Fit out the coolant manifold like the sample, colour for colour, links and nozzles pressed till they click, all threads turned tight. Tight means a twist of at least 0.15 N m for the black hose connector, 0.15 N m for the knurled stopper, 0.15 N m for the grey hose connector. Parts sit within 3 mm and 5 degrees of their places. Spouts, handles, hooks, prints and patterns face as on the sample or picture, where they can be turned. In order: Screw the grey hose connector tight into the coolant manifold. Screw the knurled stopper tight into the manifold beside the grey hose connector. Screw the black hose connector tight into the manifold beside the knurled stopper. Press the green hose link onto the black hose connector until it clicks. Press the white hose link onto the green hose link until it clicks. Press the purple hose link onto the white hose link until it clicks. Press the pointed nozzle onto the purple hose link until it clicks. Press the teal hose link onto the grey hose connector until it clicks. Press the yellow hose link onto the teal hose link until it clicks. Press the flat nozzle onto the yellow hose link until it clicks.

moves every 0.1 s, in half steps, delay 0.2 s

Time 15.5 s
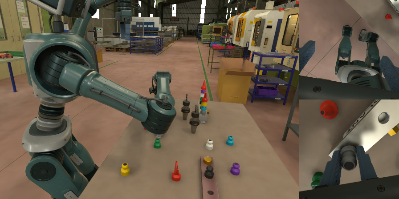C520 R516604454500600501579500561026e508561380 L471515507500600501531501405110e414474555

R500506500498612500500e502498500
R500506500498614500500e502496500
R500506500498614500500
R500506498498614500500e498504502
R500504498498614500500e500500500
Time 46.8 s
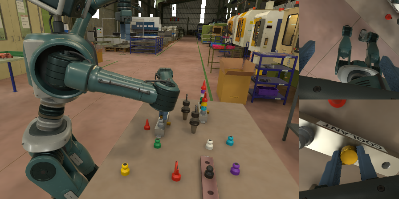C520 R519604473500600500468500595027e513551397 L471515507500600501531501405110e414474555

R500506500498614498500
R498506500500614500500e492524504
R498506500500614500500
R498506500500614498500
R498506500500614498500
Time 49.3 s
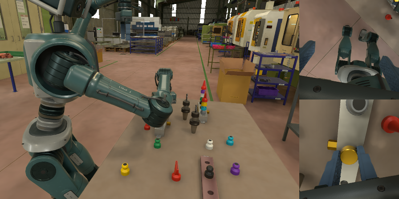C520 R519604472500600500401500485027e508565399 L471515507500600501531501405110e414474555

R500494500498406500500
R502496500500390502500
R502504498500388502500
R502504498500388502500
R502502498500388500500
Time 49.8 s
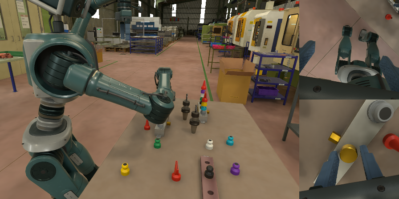C520 R519603473500600500423500436037e509562399 L471515507500600501531501405110e414474555

R500502500500388500500
R500502500500388500500
R500500500500388502500
R502498500500388502500
R500500500500390500500
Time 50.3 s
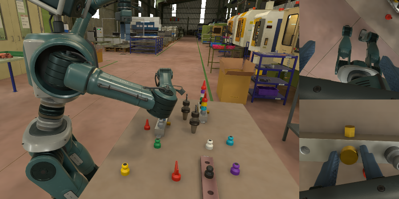C520 R519604472500600500517500401037e511556398 L471515507500600501531501405110e414474555

R500500498500388500500
R500500500500388502500
R500500500500390502500
R500500500500390502500
R500500500500388500500
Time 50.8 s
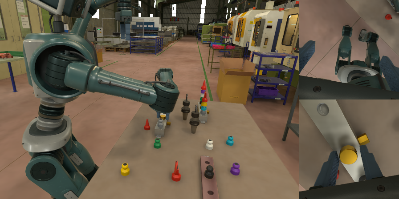C520 R519604472500600500594500465037e513552397 L471515507500600501531501405110e414474555

R502498500500388500500
R500500500500388502500
R500500500500388502500
R500500500500388502500
R500500500500388502500
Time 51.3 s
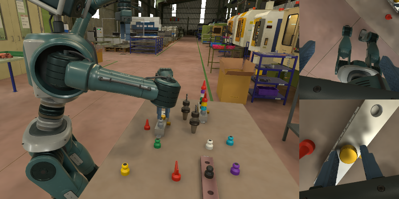C520 R519604472500600500578500563037e514548397 L471515507500600501531501405110e414474555

R500500500500390502500
R500500500500388500500
R500500500500388500500
R500500500500390502500
R500500500500390502494
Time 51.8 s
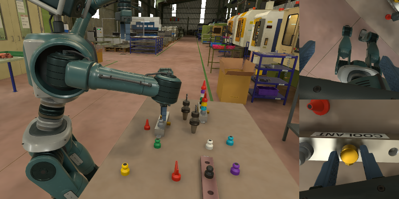C520 R519604472500600500485500599037e514545397 L471515507500600501531501405110e414474555

R500498500500388502500
R500500500500402500494
R500500498500480500500
R502500498500564500494
R502500498500606498500
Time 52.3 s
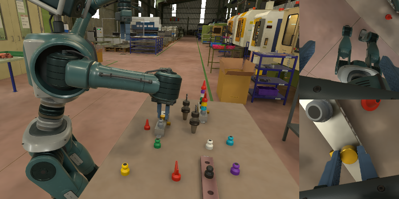C520 R519604473500600500409500541028e515543397 L471515507500600501531501405110e414474555

R502500498500614498494
R502500498498614500500
R502500498498614500500
R502500498498614498500
R502500498498614498500
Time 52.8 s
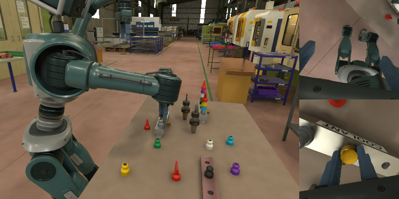C520 R519604473500600500468500595027e514545397 L471515507500600501531501405110e414474555

R502500498498612498500
R502500498498612498500
R502500498498612498500
R502500498498612498500
R502500498498612498500
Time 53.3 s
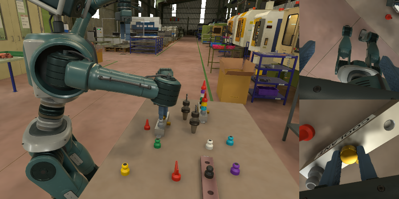C520 R519604472499600501566500575027e514547397 L471515507500600501531501405110e414474555

R502500498498612498500
R502500500498612498500
R502500500498612498500e494522504
R502500500498612498500
R502500500498612498500
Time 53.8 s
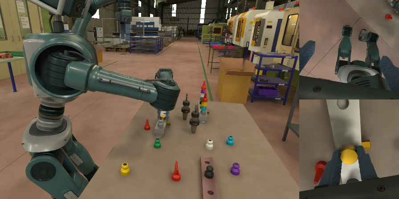C520 R519604472500600501598500481027e513551397 L471515507500600501531501405110e414474555

R502500500498612498500
R502500500498612498500
R502500500498612500500
R502500498498612500500
R502500498498612500500
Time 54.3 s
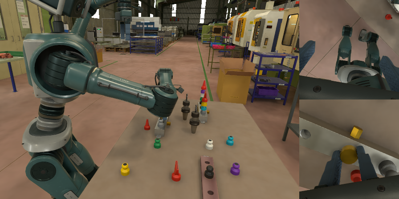C520 R519604472500600501533501406027e511556397 L471515507500600501531501405110e414474555

R502500500498612500500
R502500500498612500500
R502500500498612500500
R502500498498612500500
R502500498498604500500
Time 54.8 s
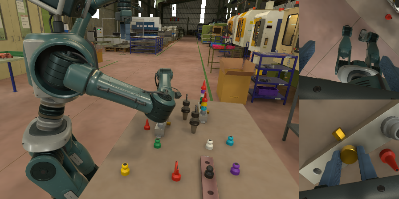C520 R519604472500600501435501424027e510561398 L471515507500600501531501405110e414474555

R502500498498566500500
R500500498498526500500
hold
hold
R502500498498452500510
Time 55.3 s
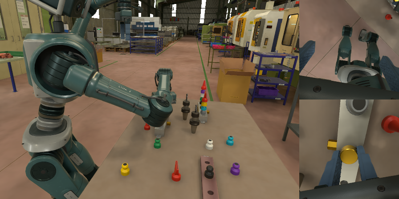C520 R519604472500600501401500485027e508565399 L471515507500600501531501405110e414474555

R502500498498406502500
R502500498498390502500
R500500500498388500500
R498500500500388500500
R498500502500388502500
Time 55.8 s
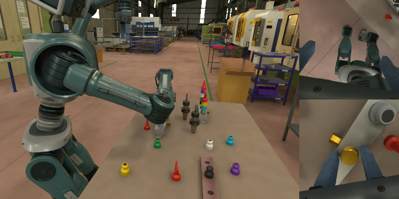C520 R520604472500600500423500436037e509562398 L471515507500600501531501405110e414474555

R500500500500388502500
R500500500500388502500
R500500500500388502500
R500500500500388500500
R500500500502388500500
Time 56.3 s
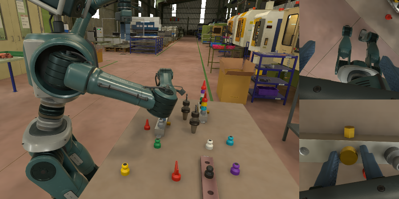C520 R519604472500600499516500401037e511556398 L471515507500600501531501405110e414474555

R500500500502388502500
R500500498500390502500
R502498500500388500500
R500500500500388500500
R500500500500388502500
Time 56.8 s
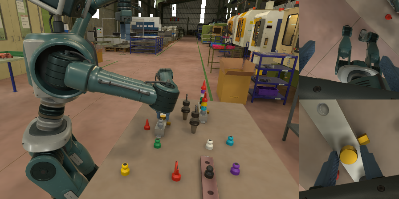C520 R519604472500600500594500465037e513552397 L471515507500600501531501405110e414474555

R500500500500388502500
R500500500500390502500
R500500500500390500500
R500500500500388500500
R500500500500388502500
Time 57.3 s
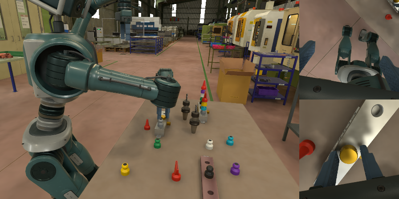C520 R519604472500600500578500563037e514548397 L471515507500600501531501405110e414474555

R500500500500390502500
R500498500500388502500
R500500500500388500500
R500500500500388500500
R500500500500388502494
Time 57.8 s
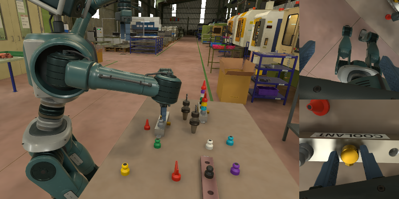C520 R519604472500600500485500599037e514545397 L471515507500600501531501405110e414474555

R502500500500388502500
R500500500500404500494
R500500498500482500494
R500500498500564500500
R502500498498604498494
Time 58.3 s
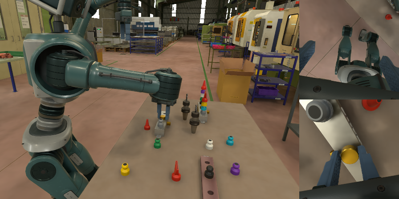C520 R519604473500600500409500541030e515543397 L471515507500600501531501405110e414474555

R502500498498614498500
R502500498500614498494
R502500498500614498500
R502500498498612498500
R502500498498614498500
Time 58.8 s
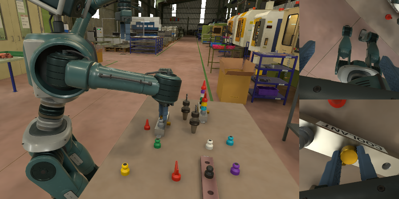C520 R519604473500600500468500595027e514545397 L471515507500600501531501405110e414474555

R502500498498612498500
R502500498498612498500
R502500498498612498500
R502500498498612498500
R502500498498612498500
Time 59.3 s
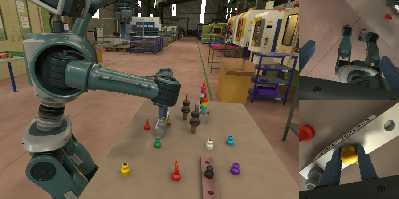C520 R519604473499600501566500575027e514547397 L471515507500600501531501405110e414474555

R502500498498612498500
R502500498496612498500
R502500498496612498500
R502500498498612498500
R502500498498612498500e494522502
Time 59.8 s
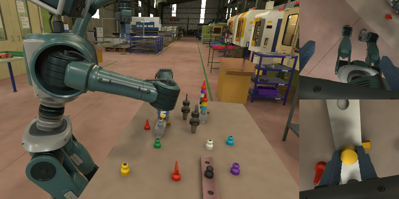C520 R519604473500600501598500481027e513551397 L471515507500600501531501405110e414474555

R502500498498612498500
R502500498498612498500
R502500498498612498500
R502500498498612498500
R502500498498612498500
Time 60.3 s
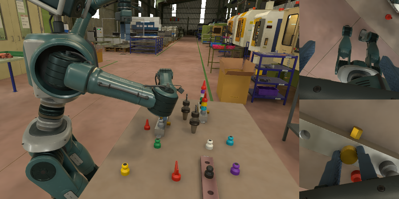C520 R519604472500600501533501406027e512556397 L471515507500600501531501405110e414474555

R502500498498612498500
R502500500498610498500
R502500500496610500500
R500500500498612500500
R500500500498604500500
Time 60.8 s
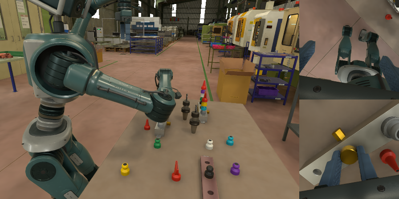C520 R519605472500600501435501424027e510561398 L471515507500600501531501405110e414474555

R500500500498566500500
R500500500498524500500
hold
hold
R500500500498454500510
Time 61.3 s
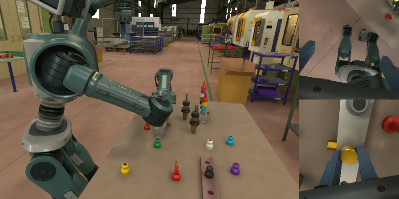C520 R519605472500600500401500485027e508564399 L471515507500600501531501405110e414474555

R502500500498406500500
R502500500500388502500
R500500498500388502500
R498500498500388502500
R500498500500388500500
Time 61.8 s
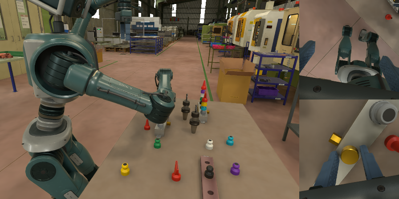C520 R520605472500600500423500436037e510561398 L471515507500600501531501405110e414474555

R500500500500390500500
R500500500500390502500
R500500500500388502500
R500500500500388500500
R500500500500388500500
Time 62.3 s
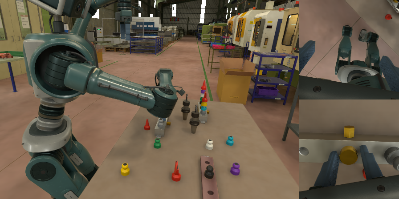C520 R519605472500600500516500401037e511556397 L471515507500600501531501405110e414474555

R502498500500388502500
R500500500500390502500
R500500500500390502500
R500500500500388502500
R500500500500388502500
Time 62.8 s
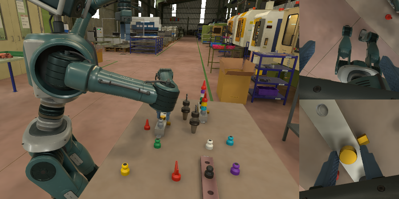C520 R519604472500600500593500464037e513551397 L471515507500600501531501405110e414474555

R500500500500388500500
R500500500502388500500
R500500500500388502500
R500500500500388502500
R500500500500390502500
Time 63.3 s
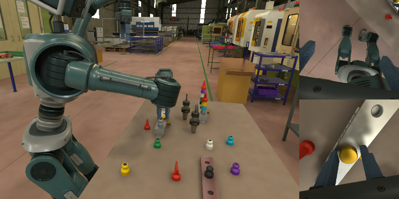C520 R519605472500600500578500563037e514548397 L471515507500600501531501405110e414474555

R500500498500388502500
R500498500500388500500
R500500500500388500500
R500500500500390502500
R502500500500390502494
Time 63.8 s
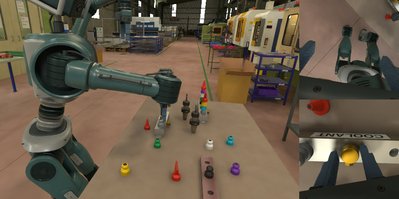C520 R519604472500600500484500599037e514545397 L471515507500600501531501405110e414474555

R500500500500388500500
R500500500500404500494
R500500500500480500494
R502500498500564500494
R502500498500604500500
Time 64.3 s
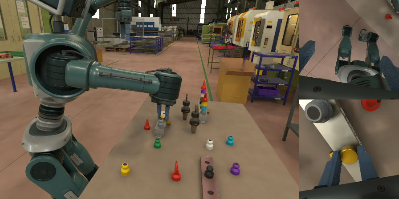C520 R519605473500600500409500541028e515543397 L471515507500600501531501405110e414474555

R502500498498614498494
R502500498500614498500
R502500498500614498500
R502500498498614498500
R502500498498614498500
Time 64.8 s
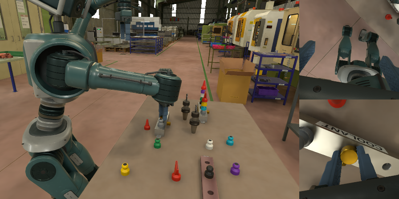C520 R519605473500600500468500595027e514545397 L471515507500600501531501405110e414474555

R502500498498612498500
R502500498498610498500
R502500498498612498500
R502500498498612498500
R502500498498612498500
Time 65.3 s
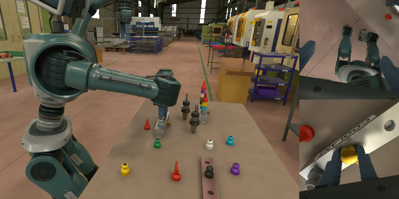C520 R519605473499600501566500575027e514547397 L471515507500600501531501405110e414474555

R502500498498612498500
R502500498498612498500
R502500498498612498500
R502500498496610500500
R502500498496612500500
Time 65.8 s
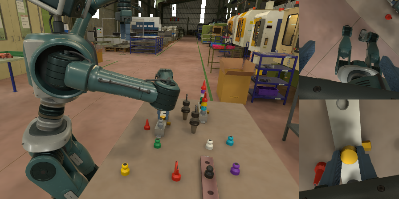C520 R519605473500600501598501480027e513551397 L471515507500600501531501405110e414474555

R502500498498612498500
R502500498498610498500e494520506
R502500498498612498500
R502500498498612498500
R502500498498612498500
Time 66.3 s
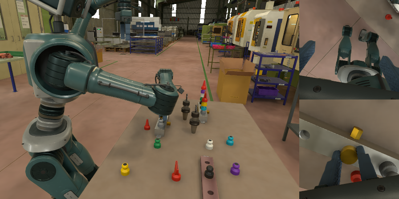C520 R519605472499600501533501406027e512555397 L471515507500600501531501405110e414474555

R502500498498612498500
R502500500496612498500
R502500500496612498500
R500500500498610500500
R500500500498604500500
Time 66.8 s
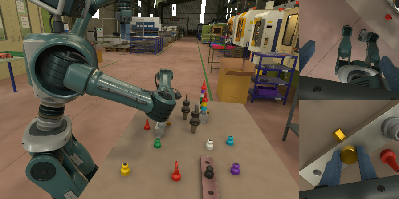C520 R519605472500600501435501424027e510560398 L471515507500600501531501405110e414474555

R500500500498566500500
hold
R500500500498504500500
hold
hold
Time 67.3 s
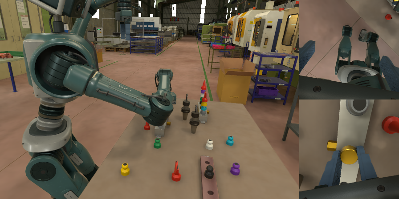C520 R519605472500600500401500485027e508564399 L471515507500600501531501405110e414474555

R500500500500454500510
R502500500500406500500
R502500498498390502500
R500500498498390502500
R498500500500388500500
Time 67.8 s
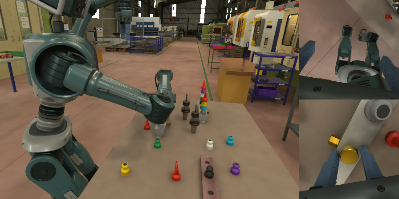C520 R520605472500600500417500444037e509562398 L471515507500600501531501405110e414474555

R498500500500388500500
R500498500500388502500
R502500500500388502500
R502500500500388502500
R500500500500390502494
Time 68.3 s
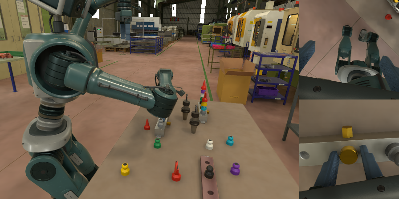C520 R519605472500600500506500400037e511556398 L471515507500600501531501405110e414474555

R500500500500390500500
R500500500500402500500
R500500500500480500494
R500500500500564500500
R502500498500606500494
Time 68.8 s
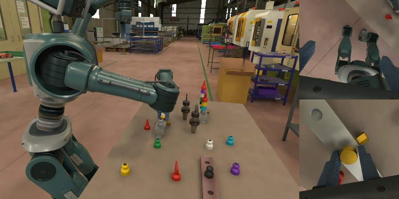C520 R519605473500600500583500444028e513552397 L471515507500600501531501405110e414474555

R502500498500614498500
R502500498500612498500
R502500498500612498500
R500500500500614498500
R500500500498616498500
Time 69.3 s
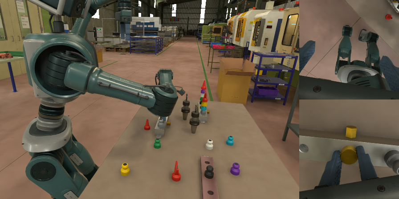C520 R519605472499600500503500400027e512555397 L471515507500600501531501405110e414474555

R500500500498616498500
R502500500498616498500
R502500498498616498500e488528506
R500500500500610500500
R500502502500570500500
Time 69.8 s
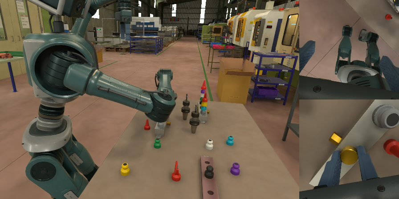C520 R520605472500600500416500446027e510560398 L471515507500600501531501405110e414474555

R500502502500528500500
hold
hold
R500500500500504500523
R500496500500502500500
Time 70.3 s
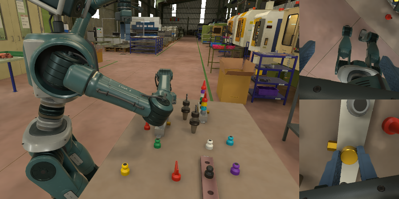C520 R519605472500600500401500483027e508564399 L471515507500600501531501405110e414474555

R500480500500500500500
R502464498500494500500
R506452486500474500500
R513450468500452500500e519456469
R520462443500434502500e518448438
